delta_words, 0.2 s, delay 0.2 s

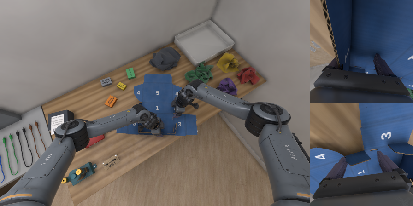R 134 839 283, -14 99 2, -3 1 -100, 91. L 37 880 161, 32 95 -3, 2 2 100, 79. Base. Head 0 69. Camera 899, 0 93 36, 100 0 0

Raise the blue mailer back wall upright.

R up 19 near 40 tipnear 1 close 5 L left 1 down 12 near 2 tipnear 2 open 1 B500500500
